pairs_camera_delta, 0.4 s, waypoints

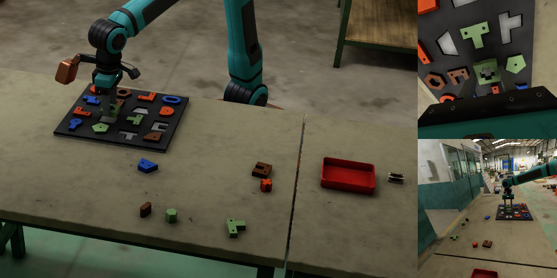R -289 -94 1905, -6 83 55, -20 53 -82, 47. Camera 1040, 6 -83 -55

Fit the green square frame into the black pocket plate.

position x=-7 y=+8 z=+13 rotation rx=+0.1 ry=-0.8 rz=-0.6 grip=-10
